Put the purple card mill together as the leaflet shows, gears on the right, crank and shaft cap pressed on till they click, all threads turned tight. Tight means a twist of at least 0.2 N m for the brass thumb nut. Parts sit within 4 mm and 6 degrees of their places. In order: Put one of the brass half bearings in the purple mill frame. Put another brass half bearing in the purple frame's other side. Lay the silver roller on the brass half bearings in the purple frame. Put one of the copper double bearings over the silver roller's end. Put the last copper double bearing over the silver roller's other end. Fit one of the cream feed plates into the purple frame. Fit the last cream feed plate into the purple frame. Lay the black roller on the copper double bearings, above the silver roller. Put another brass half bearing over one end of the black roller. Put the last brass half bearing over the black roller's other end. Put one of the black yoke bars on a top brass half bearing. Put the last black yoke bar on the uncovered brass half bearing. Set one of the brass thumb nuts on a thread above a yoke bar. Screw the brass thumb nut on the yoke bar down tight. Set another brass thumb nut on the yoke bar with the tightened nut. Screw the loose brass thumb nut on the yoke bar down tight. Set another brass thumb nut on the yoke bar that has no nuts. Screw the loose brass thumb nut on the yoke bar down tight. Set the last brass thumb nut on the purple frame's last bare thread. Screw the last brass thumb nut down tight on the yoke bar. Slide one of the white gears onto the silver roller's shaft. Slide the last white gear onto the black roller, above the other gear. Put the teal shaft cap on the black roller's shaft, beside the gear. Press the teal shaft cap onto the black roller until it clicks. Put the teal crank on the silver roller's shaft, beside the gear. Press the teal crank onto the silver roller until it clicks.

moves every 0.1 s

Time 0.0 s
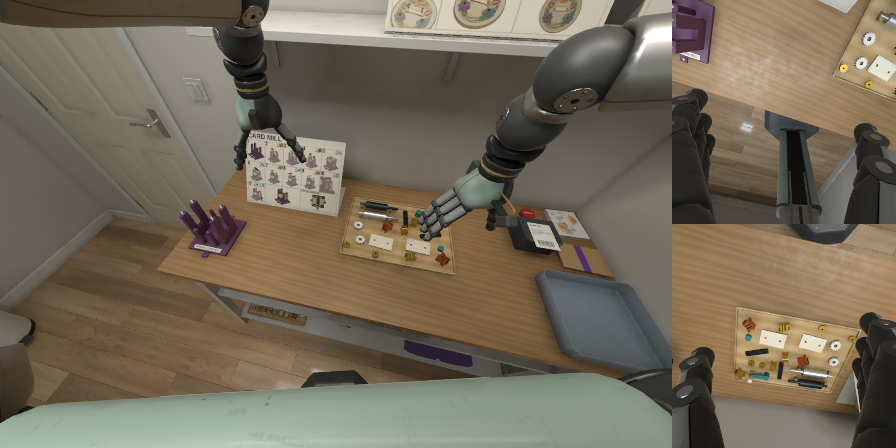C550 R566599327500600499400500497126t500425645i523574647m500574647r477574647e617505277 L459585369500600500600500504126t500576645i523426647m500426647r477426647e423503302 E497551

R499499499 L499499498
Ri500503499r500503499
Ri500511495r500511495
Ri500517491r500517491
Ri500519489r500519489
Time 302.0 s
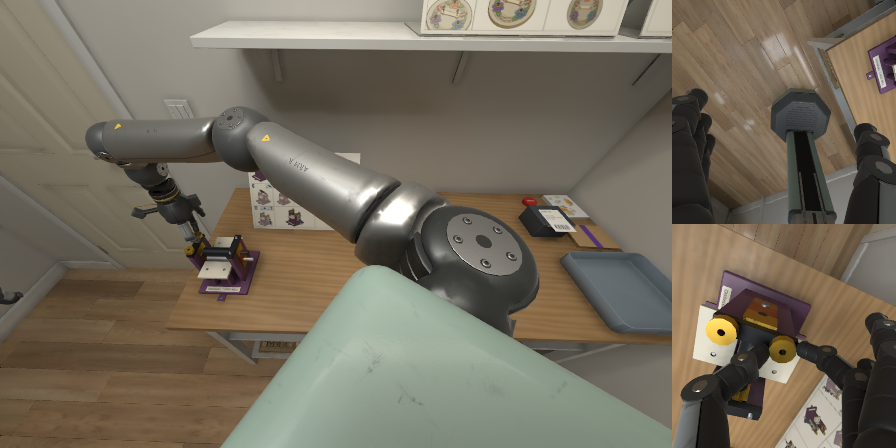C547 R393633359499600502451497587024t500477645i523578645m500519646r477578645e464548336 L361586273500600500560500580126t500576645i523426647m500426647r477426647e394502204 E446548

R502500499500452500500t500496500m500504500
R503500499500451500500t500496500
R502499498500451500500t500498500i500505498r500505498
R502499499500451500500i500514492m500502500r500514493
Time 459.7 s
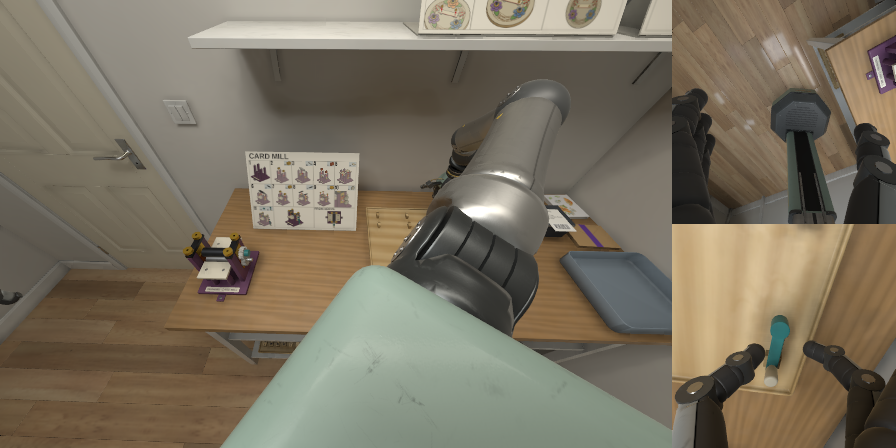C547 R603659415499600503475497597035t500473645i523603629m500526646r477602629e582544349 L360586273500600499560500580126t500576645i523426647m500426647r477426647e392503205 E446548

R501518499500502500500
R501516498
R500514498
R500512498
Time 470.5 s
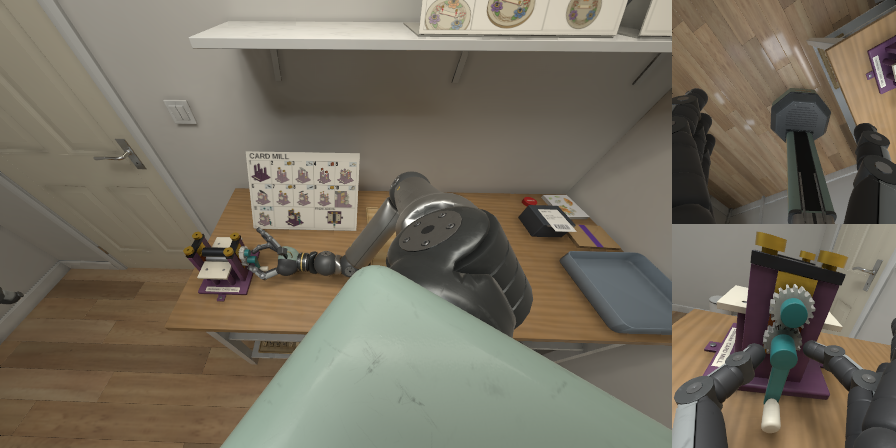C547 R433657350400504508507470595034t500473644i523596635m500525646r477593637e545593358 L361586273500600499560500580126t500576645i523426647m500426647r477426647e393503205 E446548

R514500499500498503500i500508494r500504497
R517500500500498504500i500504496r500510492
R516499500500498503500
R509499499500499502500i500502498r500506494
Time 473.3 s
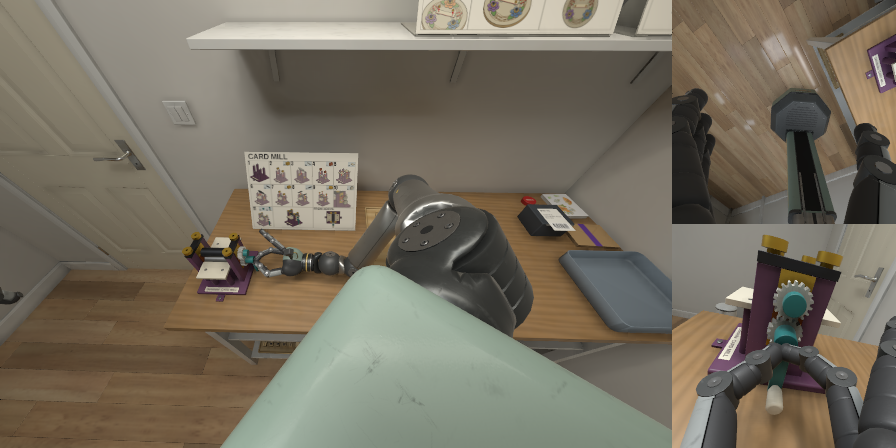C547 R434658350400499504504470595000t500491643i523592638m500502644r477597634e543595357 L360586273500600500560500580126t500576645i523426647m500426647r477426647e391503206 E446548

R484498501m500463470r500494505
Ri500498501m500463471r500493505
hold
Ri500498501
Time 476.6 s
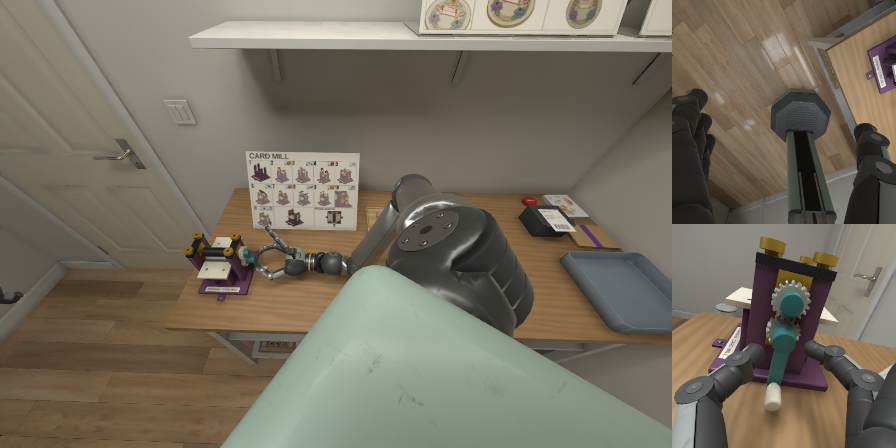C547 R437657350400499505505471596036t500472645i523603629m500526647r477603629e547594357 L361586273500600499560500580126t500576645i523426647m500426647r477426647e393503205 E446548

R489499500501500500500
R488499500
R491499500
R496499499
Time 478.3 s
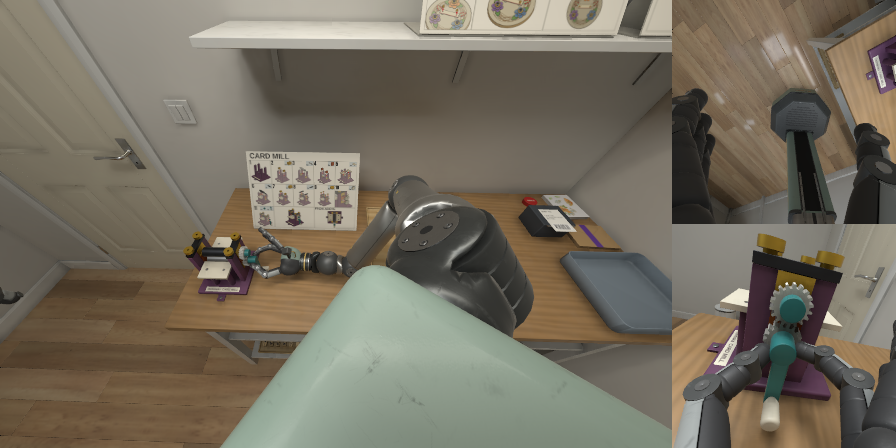C547 R434657350400499505505471595018t500480644i523594636m500516646r477594636e545595357 L361586273500600499560500580126t500576645i523426647m500426647r477426647e393503205 E446548

Rt500515494i500493504r500493504
Ri500494504m500479491r500495503
Ri500494504
Rt500511496i500495503m500484494r500503498
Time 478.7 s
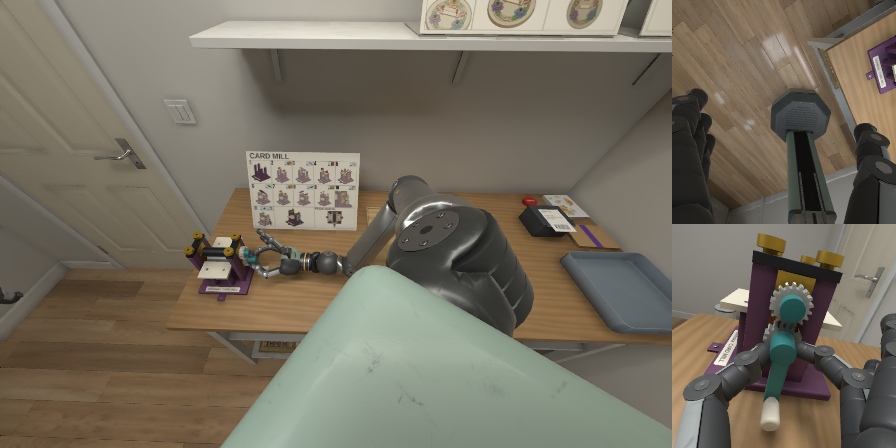C547 R434657350400499505505471595018t500480644i523587641m500516646r477584643e545595357 L361586273500600499560500580126t500576645i523426647m500426647r477426647e393503205 E446548

Rt500504499i500499500m500494498r500503498
Rt500499500i500503498m500500499
Rm500501500
Rt500499500r500503498
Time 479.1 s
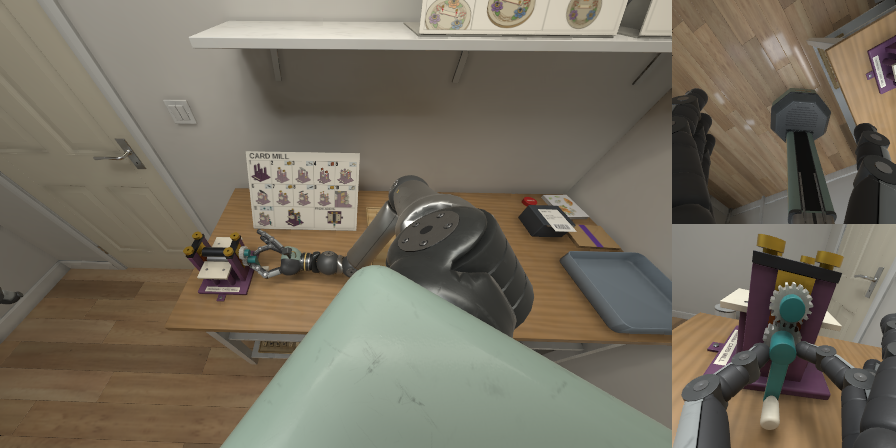C547 R434657351400499505505471595022t500478645i523588640m500518646r477584643e545595357 L361586273500600499560500580126t500576645i523426647m500426647r477426647e393503205 E446548

Rm500501500
Rt500497500i500501499m500503500r500504497
Rt500493500i500505496m500507500r500507496
R502499499t500489499i500509493m500511500r500512492
R512499498t500488500i500511492m500513500r500516488
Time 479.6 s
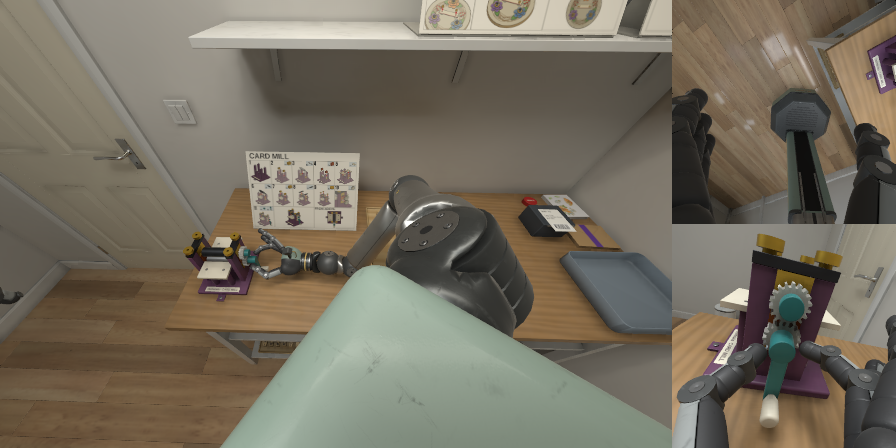C547 R434657351400499505505471595033t500473645i523592637m500524646r477587641e545595357 L361586273500600499560500580126t500576645i523426647m500426647r477426647e393503205 E446548

R523498498t500487500m500513500r500512491e509494501
R532494498t500487500i500506495m500513500r500506495
R537489498t500489500m500511500r500505496
R540480498
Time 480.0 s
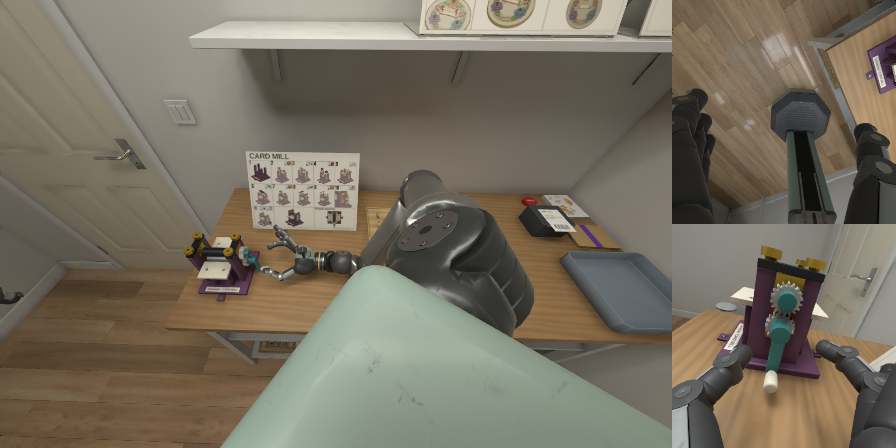C547 R447655350400500505505470595061t500459645i523601630m500539646r477595635e553591357 L361586273500600499560500580126t500576645i523426647m500426647r477426647e393503205 E446548

R538472498i500502499
R531474498r500504497
R521481498r500504496
R510490499
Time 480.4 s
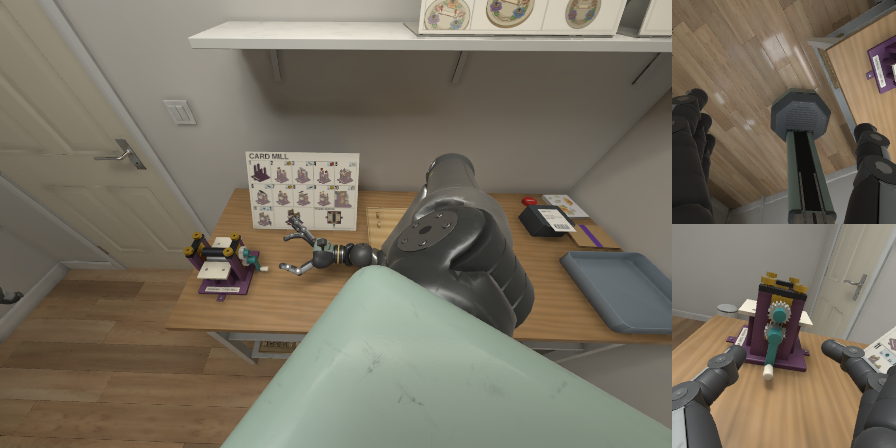C547 R461645350400500505505471595069t500456645i523603629m500542646r477600632e565580357 L361586273500600499560500580126t500576645i523426647m500426647r477426647e392503205 E446548

hold
hold
Rr500501499
hold
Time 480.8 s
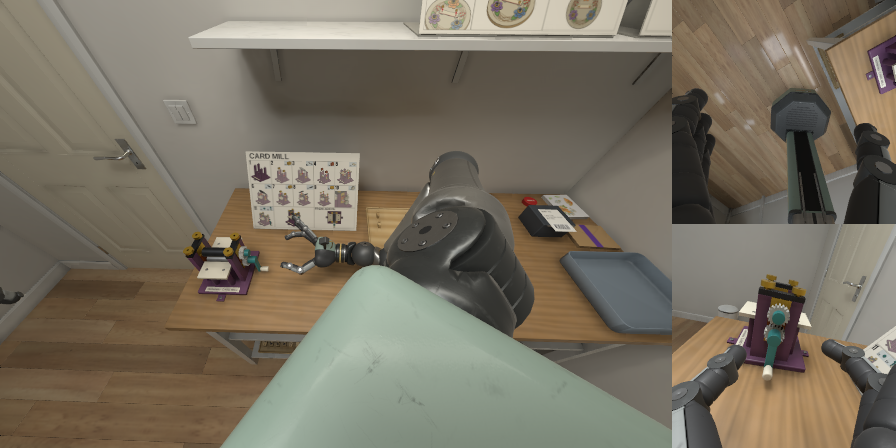C547 R461645350400499505505471595069t500456645i523603629m500542646r477602629e566579356 L361586273500600499560500580126t500576645i523426647m500426647r477426647e393503205 E446548

hold
hold
hold
hold
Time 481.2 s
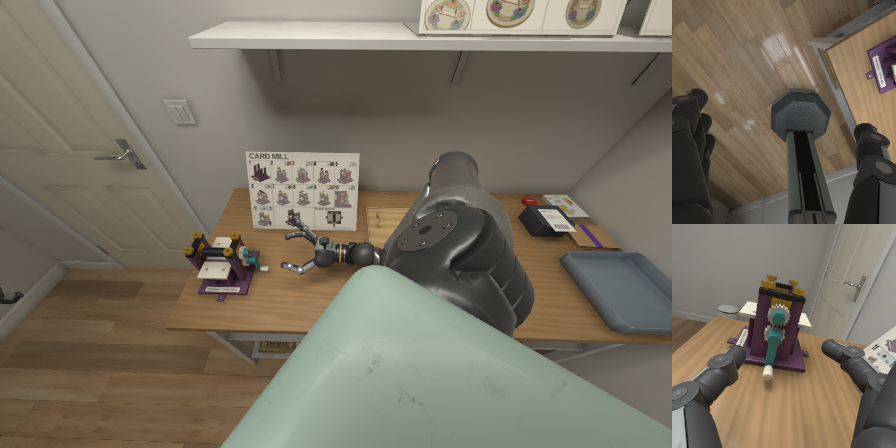C547 R461645350400499505505471595069t500456645i523603629m500542646r477602629e566579356 L361586273500600499560500580126t500576645i523426647m500426647r477426647e392503205 E446548

hold
hold
hold
hold
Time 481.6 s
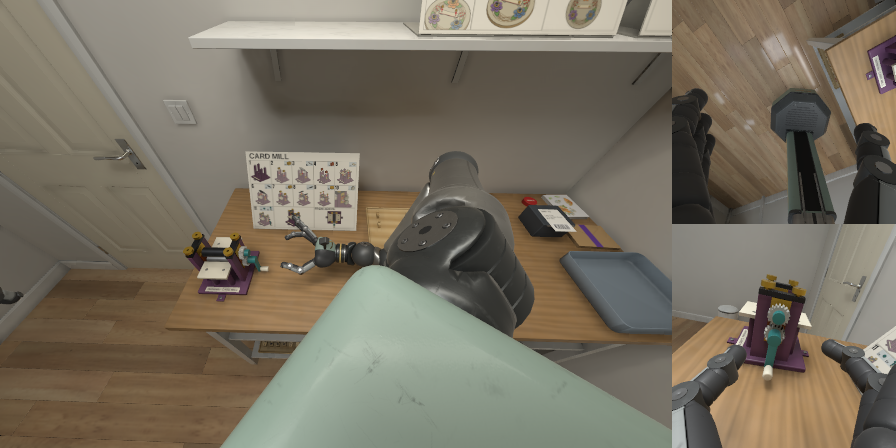C547 R461645350400499505505471595069t500456645i523603629m500542646r477602629e566579356 L361586273500600499560500580126t500576645i523426647m500426647r477426647e392503205 E446548

done
